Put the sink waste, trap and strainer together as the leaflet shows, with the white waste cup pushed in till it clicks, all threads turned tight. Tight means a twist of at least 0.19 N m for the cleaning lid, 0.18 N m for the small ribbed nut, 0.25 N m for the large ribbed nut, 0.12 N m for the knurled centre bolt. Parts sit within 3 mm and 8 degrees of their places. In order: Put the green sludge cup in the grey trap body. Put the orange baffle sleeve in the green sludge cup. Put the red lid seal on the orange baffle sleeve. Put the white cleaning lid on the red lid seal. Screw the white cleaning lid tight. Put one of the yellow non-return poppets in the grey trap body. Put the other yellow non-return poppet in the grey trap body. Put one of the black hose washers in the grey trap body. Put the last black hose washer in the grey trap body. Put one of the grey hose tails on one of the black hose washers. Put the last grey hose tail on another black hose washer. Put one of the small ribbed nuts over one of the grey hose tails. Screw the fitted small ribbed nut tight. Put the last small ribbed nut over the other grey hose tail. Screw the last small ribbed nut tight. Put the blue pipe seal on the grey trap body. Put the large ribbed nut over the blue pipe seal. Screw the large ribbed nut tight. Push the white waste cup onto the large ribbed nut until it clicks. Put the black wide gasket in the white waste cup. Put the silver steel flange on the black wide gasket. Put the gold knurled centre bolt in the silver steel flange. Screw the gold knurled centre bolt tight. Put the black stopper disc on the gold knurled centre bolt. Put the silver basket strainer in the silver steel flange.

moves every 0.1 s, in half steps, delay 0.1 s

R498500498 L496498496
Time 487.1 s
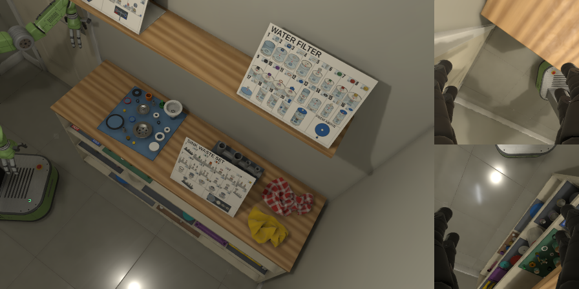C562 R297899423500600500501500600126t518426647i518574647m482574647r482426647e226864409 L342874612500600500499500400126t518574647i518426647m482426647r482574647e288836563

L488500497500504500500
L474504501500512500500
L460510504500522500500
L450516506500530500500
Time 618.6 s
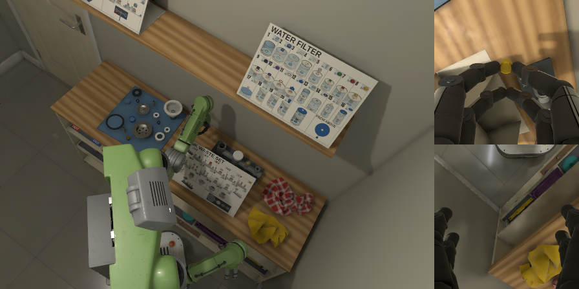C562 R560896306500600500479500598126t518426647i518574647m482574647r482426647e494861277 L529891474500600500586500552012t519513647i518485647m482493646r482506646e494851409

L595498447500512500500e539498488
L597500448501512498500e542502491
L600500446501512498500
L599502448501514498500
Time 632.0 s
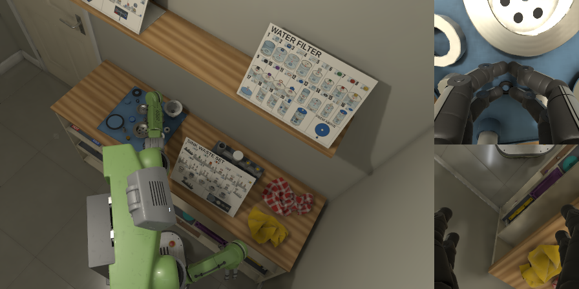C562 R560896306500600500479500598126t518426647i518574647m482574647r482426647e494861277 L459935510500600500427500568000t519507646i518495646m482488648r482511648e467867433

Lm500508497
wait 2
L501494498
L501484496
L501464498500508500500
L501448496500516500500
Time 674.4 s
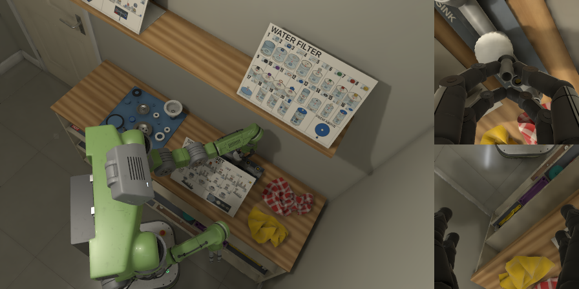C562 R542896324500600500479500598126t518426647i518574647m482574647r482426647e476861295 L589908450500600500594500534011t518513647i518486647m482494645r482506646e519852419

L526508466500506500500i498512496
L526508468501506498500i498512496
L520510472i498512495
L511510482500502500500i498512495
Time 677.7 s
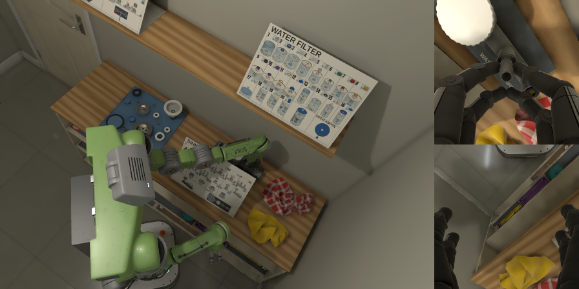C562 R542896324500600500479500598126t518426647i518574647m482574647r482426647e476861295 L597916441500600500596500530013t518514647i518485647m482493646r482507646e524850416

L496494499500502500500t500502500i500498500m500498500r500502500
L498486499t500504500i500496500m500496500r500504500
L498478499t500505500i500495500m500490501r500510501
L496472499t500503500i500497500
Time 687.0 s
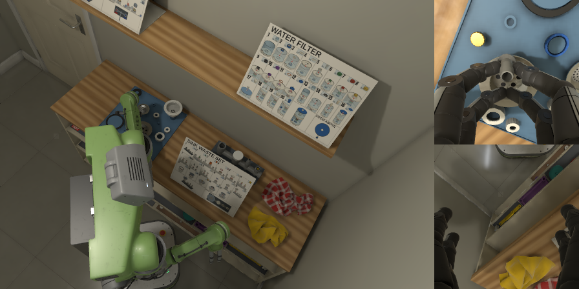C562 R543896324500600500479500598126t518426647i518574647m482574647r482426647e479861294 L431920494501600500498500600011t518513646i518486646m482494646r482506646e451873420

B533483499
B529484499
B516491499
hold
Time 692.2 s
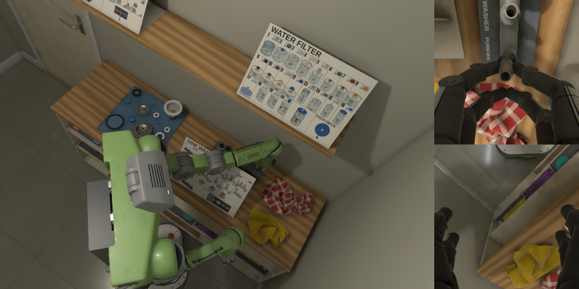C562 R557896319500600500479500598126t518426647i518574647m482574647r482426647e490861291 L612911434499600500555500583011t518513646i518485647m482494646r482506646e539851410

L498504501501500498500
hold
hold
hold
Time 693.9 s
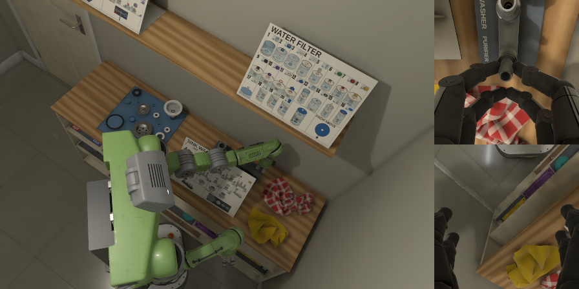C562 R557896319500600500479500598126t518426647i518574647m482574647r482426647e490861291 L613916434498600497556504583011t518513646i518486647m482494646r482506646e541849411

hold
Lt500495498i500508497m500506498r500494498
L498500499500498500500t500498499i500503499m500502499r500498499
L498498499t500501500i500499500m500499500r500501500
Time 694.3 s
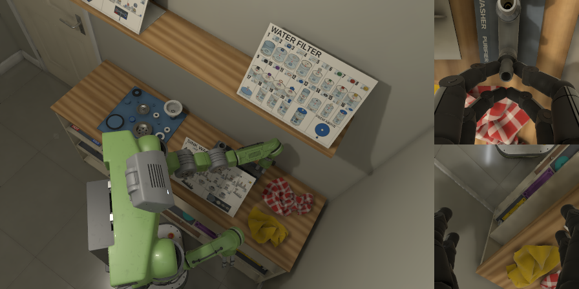C562 R557896319500600500479500598126t518426647i518574647m482574647r482426647e491861291 L613916434498600497555504583012t518513647i518486647m482494646r482506646e541849411

L496498499500502500500i500499500m500499500r500501500
L496492499t500502500i500498500m500498500r500502500
L496484499t500503500i500498500m500498500r500502500
L498476499t500506500i500495500m500493500r500507500
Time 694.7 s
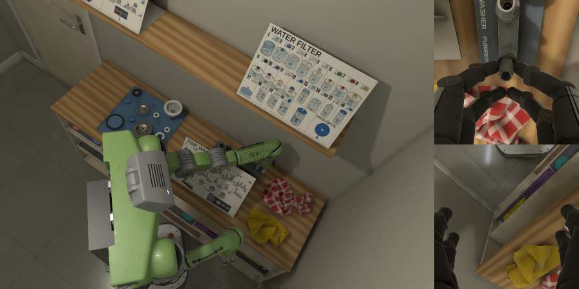C562 R557896319500600500479500598126t518426647i518574647m482574647r482426647e491861291 L613915434498600497556504583016t518516647i518483647m482492646r482508646e541849411

L498472499t500504500i500496499m500490500r500510500
L499480498t500502500i500498500
L497492497
Li500501500m500497501r500503501
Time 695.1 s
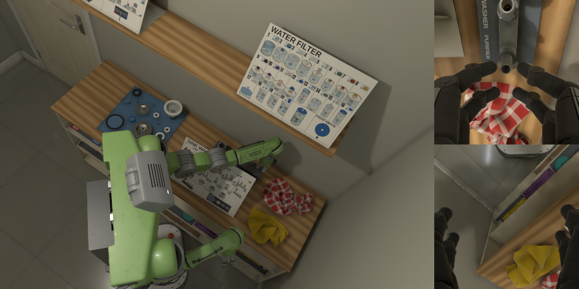C562 R557896319500600500479500598126t518426647i518574647m482574647r482426647e490861291 L613911434498600497556504583024t518520647i518480647m482483646r482517646e541848411

hold
L496496499t500502500i500498500m500496501r500504501
L491484502500496500500t500508500i500492500m500491500r500509500
L484472506500492500500t500511500i500489500m500488500r500512500
L465468513500488500500
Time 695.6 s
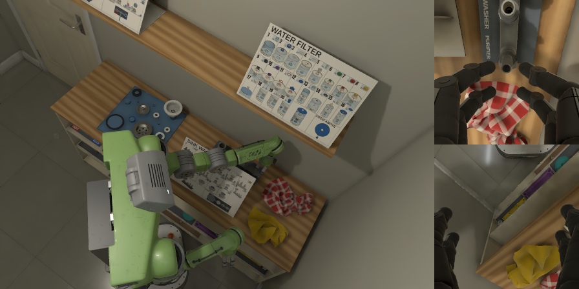C562 R557896319500600500479500598126t518426647i518574647m482574647r482426647e490861291 L612908435498600497553503585035t518526647i518475647m482475647r482525647e539849411

L447466521500484500500
L427464532500480500500
L415462539501476502500
L407466543501474502500
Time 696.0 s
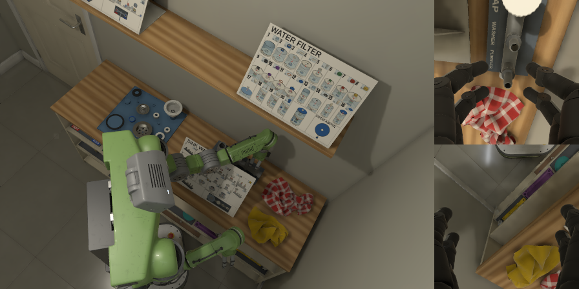C562 R557896319500600500479500598126t518426647i518574647m482574647r482426647e490861291 L600902440500600497543502590045t518531647i518470647m482469647r482531647e532855412

L407468543499472502500
L405474545499470504500
L403478544501470504500
L402482546501470504500
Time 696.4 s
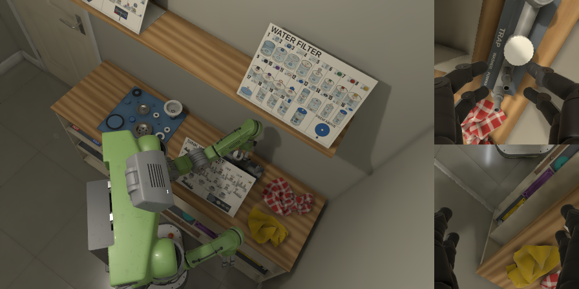C562 R557896319500600500479500598126t518426647i518574647m482574647r482426647e491861291 L578895451500600498520502598045t518531647i518470647m482469647r482531647e516859415

L402484546499470504500
L401486545499472502500
L401486545501472502500
L401488545501470504500
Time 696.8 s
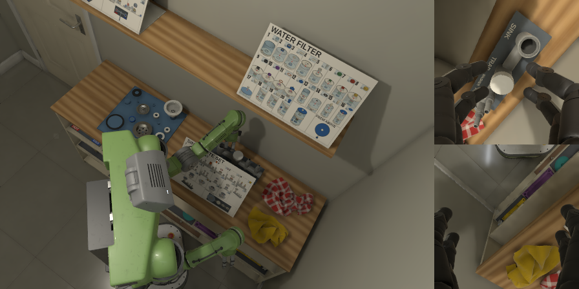C562 R557896319500600500479500598126t518426647i518574647m482574647r482426647e491861291 L558892461500600498499502600045t518531647i518469647m482469647r482531647e503857415

L400490547499470504500
L400494547499470502500
L401498545501470502500
L401500545501470502500
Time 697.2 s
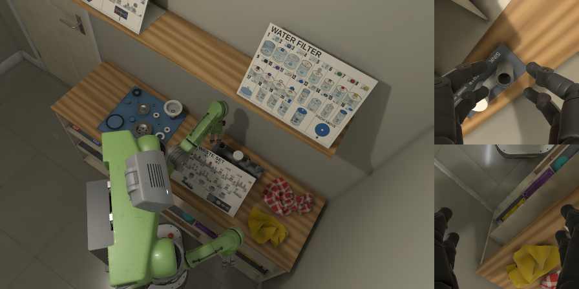C562 R557896319500600500479500598126t518426647i518574647m482574647r482426647e491861291 L537891471500600498477502597045t518531647i518469647m482469647r482531647e492855415

L401502545501470502500
L401502545501470502500
L401504545501472502500
L402510546501472502500
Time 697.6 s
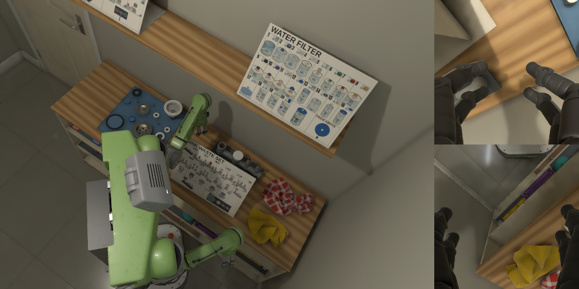C562 R557896319500600500479500598126t518426647i518574647m482574647r482426647e491861291 L516891481500600499457501590045t518531647i518469647m482469647r482531647e485856417

L403522544501470502500
L408536539502470501500
L415550537502472501500
L419556538502472501500
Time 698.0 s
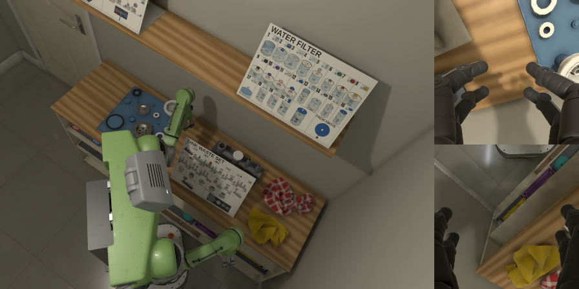C562 R557896319500600500479500598126t518426647i518574647m482574647r482426647e491861291 L497899491500600499438501579045t518531647i518469647m482469647r482531647e479863421

L420558536502470501500
L420560534502470501500
L425564531502472501500
L446574523502472501500
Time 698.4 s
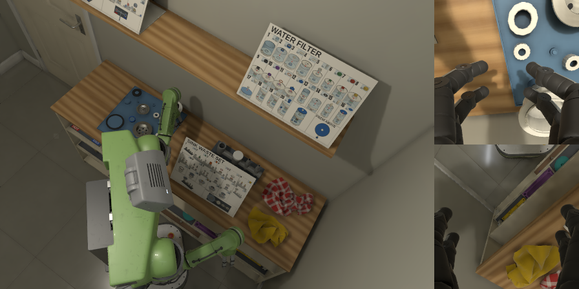C562 R557896319500600500479500598126t518426647i518574647m482574647r482426647e491861291 L482911498500600499424501565045t518531647i518469647m482469647r482531647e475869424

L470582512502474501500
L489574503504478501500
L498560499504482501500
L501544496502486501500
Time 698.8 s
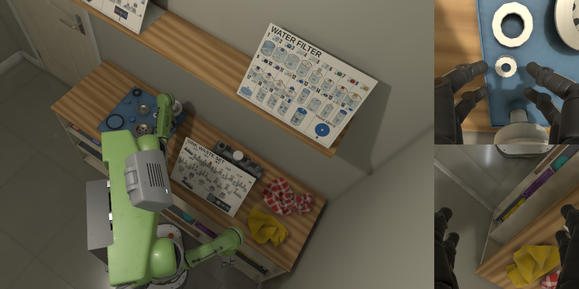C562 R557896319500600500479500598126t518426647i518574647m482574647r482426647e491861291 L476928501500600499413500549045t518531647i518469647m482469647r482531647e472878425

L501528496502490501500
L501512498
hold
hold
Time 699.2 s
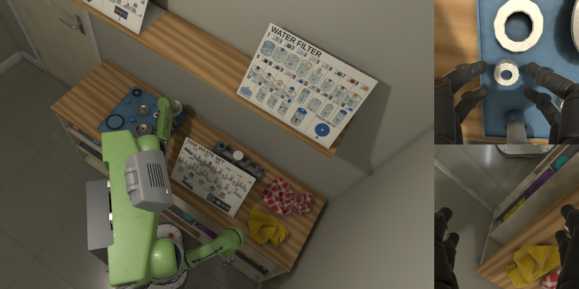C562 R557896319500600500479500598126t518426647i518574647m482574647r482426647e491861291 L476932501500600500411500546045t518531647i518469647m482469647r482531647e472879424

hold
hold
hold
L501500496
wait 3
L499508498t500494500i500506500m500506500r500494500
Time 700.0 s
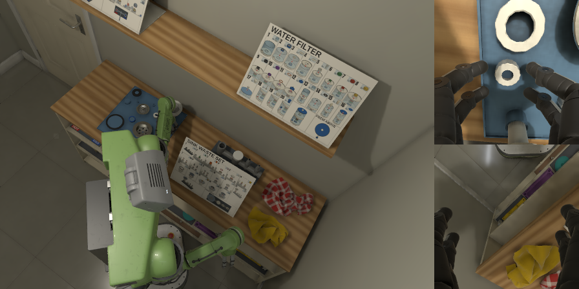C562 R557896319500600500479500598126t518426647i518574647m482574647r482426647e491861291 L477932500500600500411500546045t518531647i518469647m482469647r482531647e472880424

L496518499t500488500i500512500m500512500r500488500
L496520499t500488500i500513500m500513500r500487500
L498516499t500489500i500512500m500513500r500487500
L499512498t500495499i500508498m500507498r500493498
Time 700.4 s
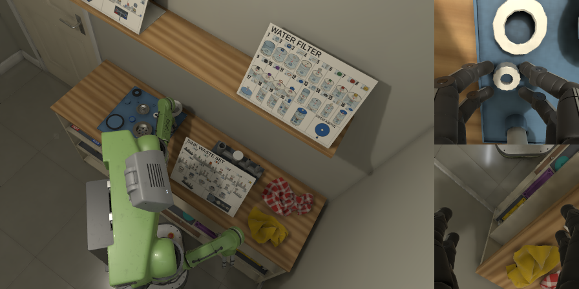C562 R557896319500600500479500598126t518426647i518574647m482574647r482426647e491861291 L476936500500600500411500546023t518519647i518480647m482480647r482520647e472880424

Lt500498500i500503500m500502500r500498500
L499502498t500495498i500509497m500508497r500492497
Lt500488495i500518493m500518493r500482493
Lt500482491i500526487m500527487r500473487
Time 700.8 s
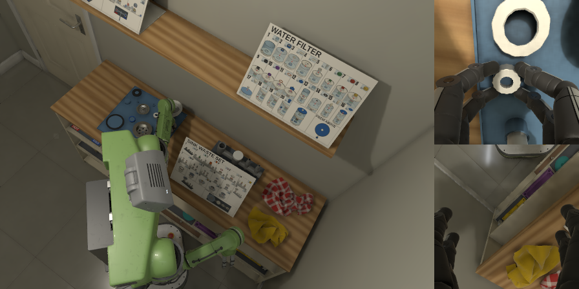C562 R557896319500600500479500598126t518426647i518574647m482574647r482426647e491861291 L476937500500600500411500546015t519516646i518484647m482484646r482516646e472881424

Lm500525488
Lt499484493r500475488
L501490498t498486494
L501478498
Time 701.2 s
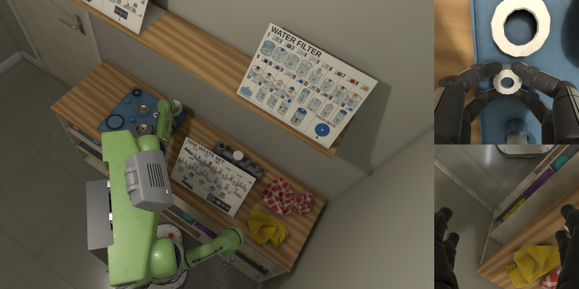C562 R557896319500600500479500598126t518426647i518574647m482574647r482426647e491861291 L476938501500600500411500546009t520512645i518487645m482487645r482515646e472881423

L499460498
L501446498500502500500
L510430494500504500500
L522418487500506500500
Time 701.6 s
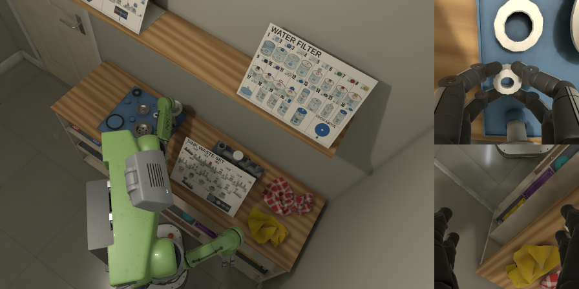C562 R557896319500600500479500598126t518426647i518574647m482574647r482426647e491861291 L476930500500600501411500546009t520512645i518487645m482487645r482515646e472879424

L546416477498506499500
L567422466498506499500
L576424463498508499500
L579424461498510499500
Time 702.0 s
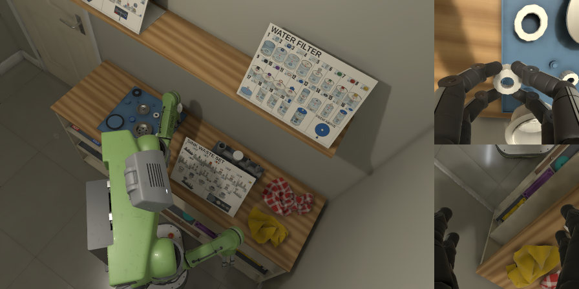C562 R557896319500600500479500598126t518426647i518574647m482574647r482426647e491861291 L487911495500600501414500550009t520512645i518487645m482487645r482514646e477872422

L579426461498510499500
L581428462498508499500
L586438459498508499500
L591452454498510499500
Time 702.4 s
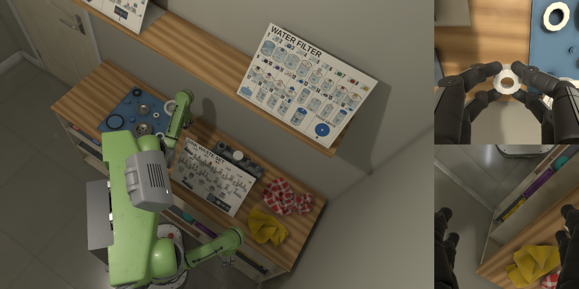C562 R557896319500600500479500598126t518426647i518574647m482574647r482426647e491861291 L505896488500600501417499556009t520512645i518487645m482487645r482514646e482861419

L596470452498510499500
L601486451498508499500
L602496451500508500500i501523489m501522490r501475488
L601500451501510498500i501523489m501522490r501475488
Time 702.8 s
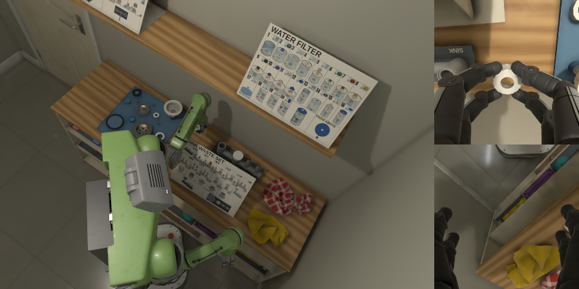C562 R557896319500600500479500598126t518426647i518574647m482574647r482426647e491861291 L526891478499600500421499561009t520512645i518487645m482487645r482514646e489856416

L601506451499510498500i501523489m501522490r501475488
L598510452499508498500i501523488m501522489r501475488
L598514452501508498500i501524488m501522489r501475488
L601516451501508498500i501523488m502522489r501475488
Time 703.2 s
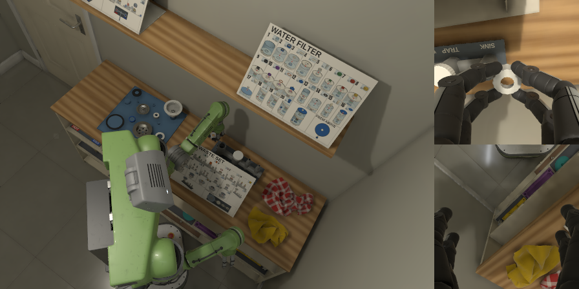C562 R557896319500600500479500598126t518426647i518574647m482574647r482426647e491861291 L547893468499600500425499566009t520512645i518487645m482487645r482514646e499858416

L601518451501510498500i502523488m502522489r502475488
L598520452501510498500i502523488m502522489r502475488
L598522452501508496500i502524488m502522489r502475488
L598522452499508496500i502524488m502522489r502475488
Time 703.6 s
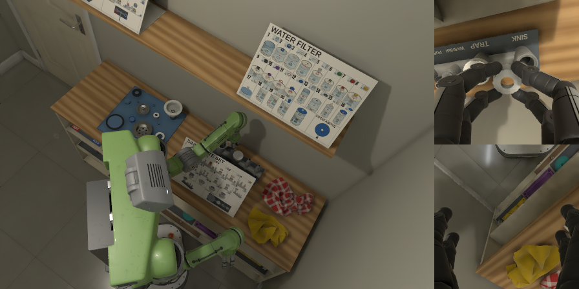C562 R557896319500600500479500598126t518426647i518574647m482574647r482426647e491861291 L569897457499600500430499571009t520512645i518487645m482487645r482514646e512861415

L591520454499508498500i502523488m502522489r502475488
L584518459501508498500i502523488m502522489r502475488
L569516467501508496500i502523488m502522489r502475488
L555514474501506496500i502524488m502522489r502475488
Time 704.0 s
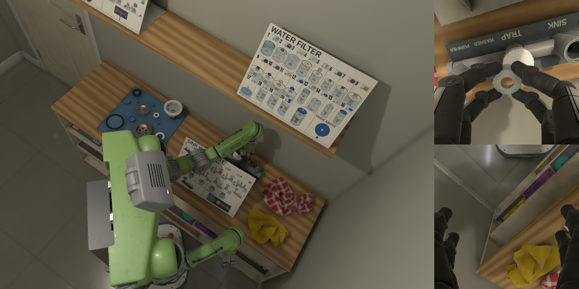C562 R557896319500600500479500598126t518426647i518574647m482574647r482426647e491861291 L587902449498600500433499575009t520512645i518487645m482487645r482514646e522861415

L534512482i502524488m502522489r502475488
L517510490501502496500i502524488m502522489r502475488
L505506497i502524488m502522489r502475488
Li502524488m502522489r502475488
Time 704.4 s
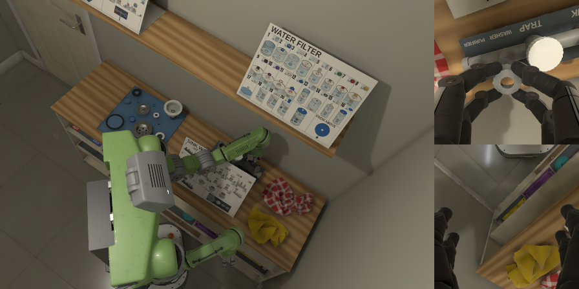C562 R557896319500600500479500598126t518426647i518574647m482574647r482426647e490861291 L596905445499600500436499577009t520512645i518487645m482487645r482514646e527860414

Li502524488m502522489r502475488
Li502524488m502522489r502475488e496460499
Lt497486494i502524488m503522489r502475488
Li503524488m503522489r503475488
Li503524488m503522489r503475488
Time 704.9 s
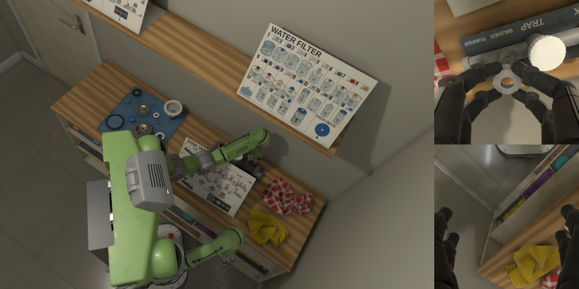C562 R557896319500600500479500598126t518426647i518574647m482574647r482426647e491861291 L596905445500600500436500577009t519512645i518487645m482487645r482514646e527861414

L496498499i503524489m503522490r503475488
Li503524489m503522490r503475488e496460499
Li503524489m503522490r503475488
L498498499i503523488m503522489r503475488
Lt498487495i503523489m503521490r503476489
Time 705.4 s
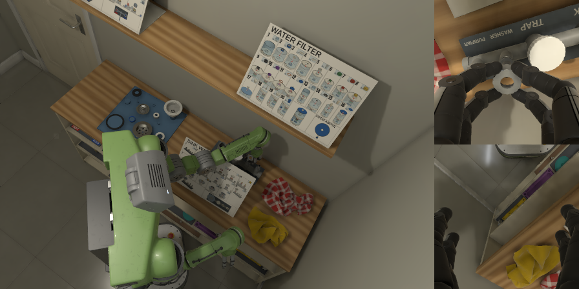C562 R557896319500600500479500598126t518426647i518574647m482574647r482426647e491861291 L595905445500600500436500577009t519512645i518487646m482487646r482514646e527861414

R499498498 Li503522489m503520490r503477489
R498490499e502490501 L498500499t498488495i503521490m503520491r503478490e502494501
R498482499e502480501 Lt498489495i503520491m503518492r503479491e500488500
R498474499e502472501 Lt498490496i503517492m503516493r503481492e498482499
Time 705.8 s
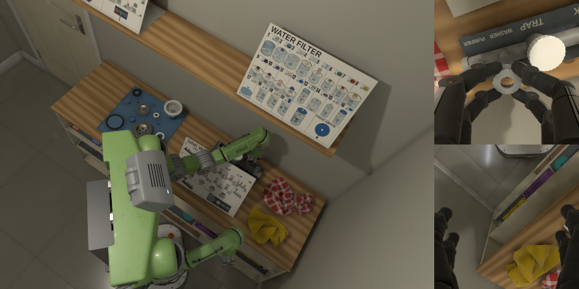C562 R557894319500600500480500598126t518426647i518574647m482574647r482426647e491859291 L596905445500600500436500577010t519513646i518487646m482487646r482514646e527860414

R497468497e502468501 Lt498491496i503516493m503514494r503483493e499478498
R497464497e502466501 Lt498492496i503515493m503513494r503484493e497476497
R498462499e502466501 Lt498492497i503514494m503512495r503484494e497476497
R498464499e504466501 L497498497t498492497i503514494m504512495r503485494e497478497
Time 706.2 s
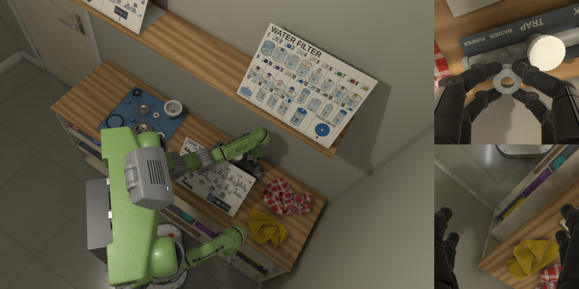C562 R557887319500600500480500598126t518426647i518574647m482574647r482426647e491852291 L595906445500600500436500577010t519513646i518487646m482487646r482515646e526855413

R499468498e502468501 Lt498490496i503516493m504515494r503482492e499478498
R499474498e500474500 Li504516493m504515494r504482492e499478498
R498482499e502482501 Li504516493m504514494r504482492e500482500
R498492499 Lt498491496i504515494m504513495r504483493
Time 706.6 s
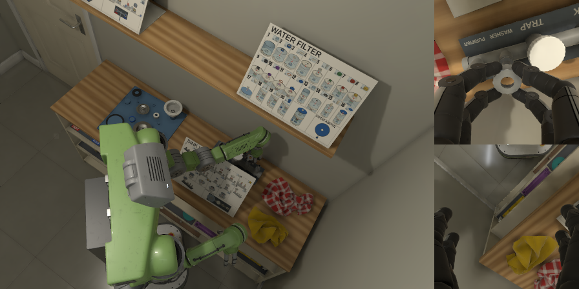C562 R557881319500600500480500598126t518426647i518574647m482574647r482426647e491846291 L595905445500600500436500577010t519513646i518487646m482487646r482515646e525850413

Li504514494m504513495r504484493
Lt498492496i504514494m504513495r504484493
Li504514494m504513495r504484493
Lt498491496i504515493m504514494r504483493
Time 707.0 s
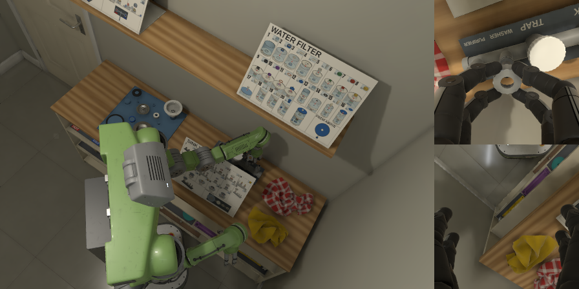C562 R557881319500600500479500598126t518426647i518574647m482574647r482426647e491846291 L595906445500600500436500577011t519513646i518487646m482487646r482515646e525850413

Lt498489495i504518491m504517492r504480491
L498502499t498487494i504521490m504520491r504478489
L500508500i504521490m504520491r504477489
L501514498t498486494i504522489m504521490r504476488
L501522498i504523489m504522490r504475488
